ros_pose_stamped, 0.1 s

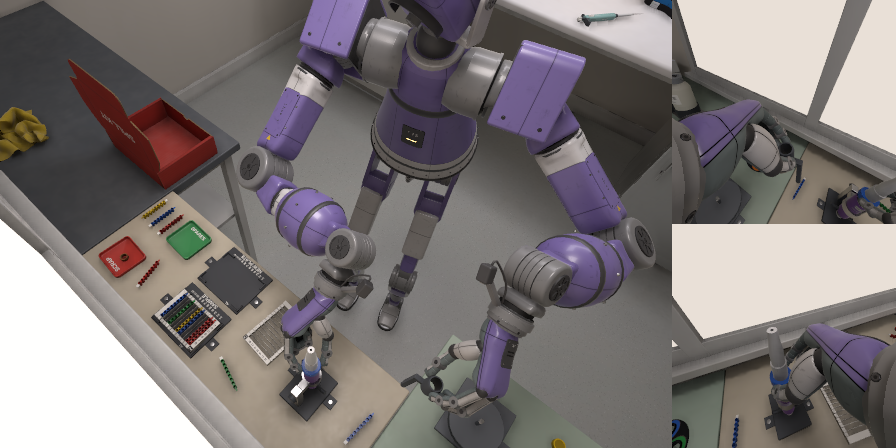R 576 23 969, 47 42 -78, 66 -75 -1, 18, tips 15 24 124, 16 69 126, 7 45 63, -10 43 56. L 540 224 1078, 36 -55 -75, -84 -54 0, 20, tips 16 -29 124, 21 -65 125, 4 -64 125, -12 -60 122. Base. Camera 751 128 1737, -51 -22 -83, -45 89 4
right_pose: {position: {x: 0.5759, y: 0.0229, z: 0.9690}, orientation: {x: -0.883, y: -0.330, z: -0.311, w: 0.121}}
right_gripper: {position: 0.0178}
right_thumb: {thumb_x: 0.0145, thumb_y: 0.0238, thumb_z: 0.1241}
right_index: {index_x: 0.0158, index_y: 0.0688, index_z: 0.1255}
right_middle: {middle_x: 0.0066, middle_y: 0.0445, middle_z: 0.0628}
right_ring: {ring_x: -0.0099, ring_y: 0.0425, ring_z: 0.0564}
left_pose: {position: {x: 0.5401, y: 0.2241, z: 1.0777}, orientation: {x: 0.821, y: -0.450, z: 0.309, w: 0.167}}
left_gripper: {position: 0.0203}
left_thumb: {thumb_x: 0.0155, thumb_y: -0.0292, thumb_z: 0.1244}
left_index: {index_x: 0.0206, index_y: -0.0647, index_z: 0.1252}
left_middle: {middle_x: 0.0043, middle_y: -0.0643, middle_z: 0.1249}
left_ring: {ring_x: -0.0123, ring_y: -0.0598, ring_z: 0.1218}
base: {forward: 0.0000, left: 0.0000, turn_left: 0.000}

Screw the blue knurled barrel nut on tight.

right_pose: {position: {x: 0.5752, y: 0.0239, z: 0.9689}, orientation: {x: -0.928, y: -0.169, z: -0.325, w: 0.060}}
right_gripper: {position: 0.0028}
right_thumb: {thumb_x: 0.0167, thumb_y: 0.0384, thumb_z: 0.1209}
right_index: {index_x: 0.0175, index_y: 0.0529, index_z: 0.1213}
right_middle: {middle_x: 0.0066, middle_y: 0.0447, middle_z: 0.0624}
right_ring: {ring_x: -0.0099, ring_y: 0.0427, ring_z: 0.0561}
left_pose: {position: {x: 0.5405, y: 0.2244, z: 1.0780}, orientation: {x: 0.821, y: -0.450, z: 0.309, w: 0.167}}
left_gripper: {position: 0.0051}
left_thumb: {thumb_x: 0.0167, thumb_y: -0.0396, thumb_z: 0.1216}
left_index: {index_x: 0.0201, index_y: -0.0580, index_z: 0.1233}
left_middle: {middle_x: 0.0042, middle_y: -0.0617, middle_z: 0.1244}
left_ring: {ring_x: -0.0123, ring_y: -0.0598, ring_z: 0.1217}
